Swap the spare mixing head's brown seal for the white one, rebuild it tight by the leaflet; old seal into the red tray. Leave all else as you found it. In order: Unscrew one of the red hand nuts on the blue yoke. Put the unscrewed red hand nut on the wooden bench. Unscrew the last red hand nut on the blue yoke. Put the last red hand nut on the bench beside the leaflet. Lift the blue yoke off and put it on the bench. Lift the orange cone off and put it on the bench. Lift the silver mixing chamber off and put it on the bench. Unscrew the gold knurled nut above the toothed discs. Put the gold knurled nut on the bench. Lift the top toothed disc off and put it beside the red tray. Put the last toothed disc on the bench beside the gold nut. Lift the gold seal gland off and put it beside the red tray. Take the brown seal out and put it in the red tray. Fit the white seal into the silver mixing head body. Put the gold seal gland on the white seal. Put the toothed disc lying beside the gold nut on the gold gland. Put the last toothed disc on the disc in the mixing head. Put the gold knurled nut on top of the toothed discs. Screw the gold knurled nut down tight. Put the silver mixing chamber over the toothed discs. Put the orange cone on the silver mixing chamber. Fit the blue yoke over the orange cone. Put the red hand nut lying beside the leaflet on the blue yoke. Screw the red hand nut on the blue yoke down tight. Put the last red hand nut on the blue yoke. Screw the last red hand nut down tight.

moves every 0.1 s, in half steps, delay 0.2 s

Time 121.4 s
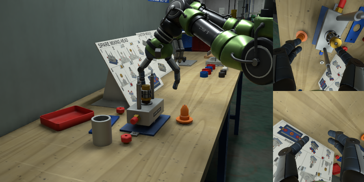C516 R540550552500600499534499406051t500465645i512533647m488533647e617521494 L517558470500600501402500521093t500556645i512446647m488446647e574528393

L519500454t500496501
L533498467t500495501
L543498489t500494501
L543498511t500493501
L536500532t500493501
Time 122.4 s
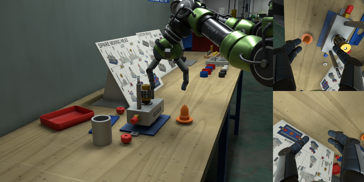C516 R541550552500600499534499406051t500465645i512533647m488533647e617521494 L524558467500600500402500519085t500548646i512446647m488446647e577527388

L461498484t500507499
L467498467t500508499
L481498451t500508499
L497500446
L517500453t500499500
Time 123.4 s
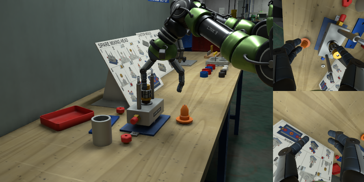C516 R540550552500600500534499406051t500465645i512533647m488533647e617521494 L521558460500600500402500519097t500560645i512446647m488446647e579527385

L506498558t500496501
L485500555
L468500536t500506500
L459500512t500508500
L461498484t500508499
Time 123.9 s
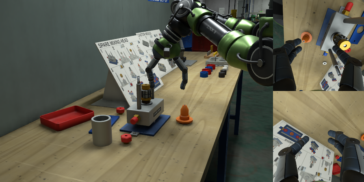C516 R541550553500600499534499406051t500465645i512533647m488533647e617521494 L523558469500600500402500519085t500548646i512446647m488446647e576528390

L467496467t500507499
L481498451t500506499
L498498448
L518500456t500499500
L531498471t500497501
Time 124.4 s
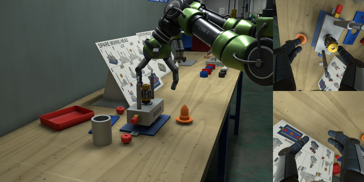C516 R540550552500600499534499406051t500465645i512533647m488533647e617521494 L516558466500600500402500520097t500560645i512446647m488446647e575528392

L539498492t500495501
L541498510t500494501
L534498531t500493501
L525498547t500493501
L506498558t500495500
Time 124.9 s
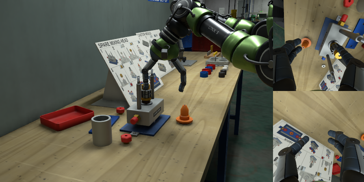C516 R540550552500600500534500406051t500465645i512533647m488533647e617521494 L522558461500600500402500518095t500558645i512446647m488446647e579527385

L485500555
L468500536t500504499
L460498515t500507500
L470498497t500507500
Lt500508500
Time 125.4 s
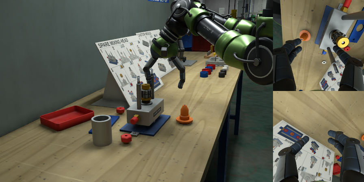C516 R541550553500600499534499406051t500465645i512533647m488533647e617521494 L521558471500600500402500520086t500549646i512446647m488446647e575528392

Lt500507499
hold
hold
L490500484
L483500470t500499500
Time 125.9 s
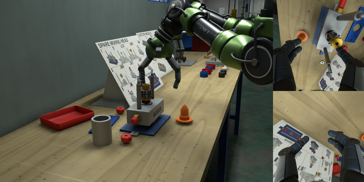C516 R540550552500600499534499406051t500465645i512533647m488533647e617521494 L518558470500600500402500520095t500558645i512446647m488446647e574528393

L485498456
L500498452t500497500
L518498457
L534498470t500495501
L542498491t500495501
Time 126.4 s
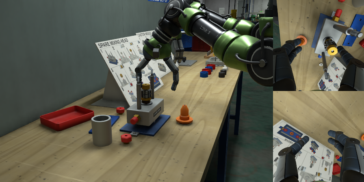C516 R540550552500600499534499406051t500465645i512533647m488533647e617521494 L516558463500600500402500520096t500560645i512446647m488446647e576528390

L543498511t500494501
L534498531t500493501
L522498548t500494501
L504500557
L486500549t500503500
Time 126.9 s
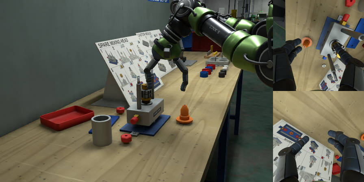C516 R540550552500600500534500406051t500465645i512533647m488533647e617521494 L523557462500600500402500518088t500551646i512446647m488446647e578527385

L470500532t500506500
L460498510t500507499
L460498486t500508499
L467498467t500508499
L479498450t500508499
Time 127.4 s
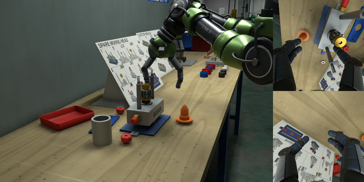C516 R541550553500600499534499406051t500465645i512533647m488533647e617521494 L520558471500600500402500520087t500550646i512446647m488446647e575528393

L497498446
L517498455t500499500
L532498469t500497500
L541498493t500496501
L541500510t500495501
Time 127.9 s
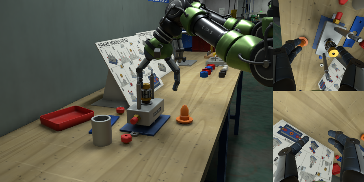C516 R540550552500600499534499406051t500465645i512533647m488533647e617521494 L517557461500600500402500520097t500560645i512446647m488446647e577527388

L534500531t500495501
L523498546t500494501
L506498558
L486500558t500501500
L469500538t500505499
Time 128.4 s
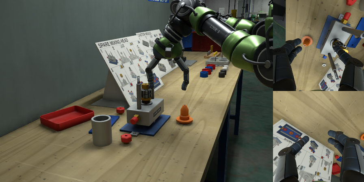C516 R540550551500600500534500406051t500465645i512533647m488533647e617521494 L524557464499600500402499517087t500550646i512446647m488446647e578527386

L458500514t500508499
L458498485t500507499
L468496465t500507499
L483496452t500506499
L498498448
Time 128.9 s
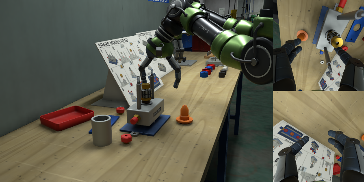C516 R540550553500600499534499406051t500465645i512533647m488533647e617521494 L518557470500600500402500520092t500555645i512446647m488446647e574528394

L518498457t500499501
L531500471t500497501
L541498493t500496501
L541500510t500496501
L534498531t500495501
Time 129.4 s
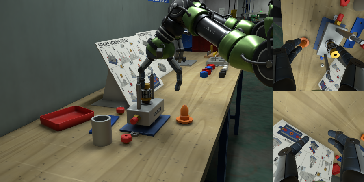C516 R540550552500600499534499406051t500465645i512533647m488533647e617521494 L519557461500600500402500520096t500560645i512446647m488446647e578527387

L521498545
L501500554
L483500547t500504499
L469500529t500506499
L458500509t500507499
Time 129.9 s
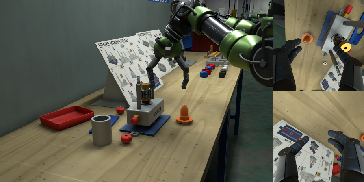C516 R541550552500600499534499406051t500465645i512533647m488533647e617521494 L524557467500600500402500519086t500549646i512446647m488446647e577527388

L461500484t500506499
L468498470t500504499
L480498471
hold
Lt500498501
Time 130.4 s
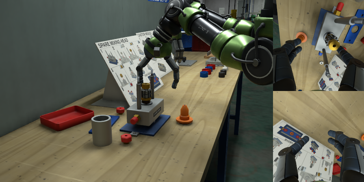C516 R540550552500600499534499406051t500465645i512533647m488533647e617521494 L516557468500600500402500520096t500559645i512446647m488446647e575528393

Lt500497501
hold
Lt500496501
hold
Lt500496500
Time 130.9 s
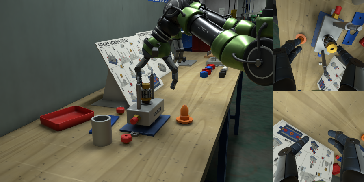C516 R540550552500600499534499406051t500465645i512533647m488533647e617521494 L515557466500600500402500520094t500558645i512446647m488446647e575528392

L488498501500494500500t500499500i500508500m500508500
L464496507500484500500t500500499i500512500m500512500
L448494511501476498500t500501500i500512500m500512500
L449494509501478498500t500501500i500512500m500512500
L464496505500484500500i500512500m500512500
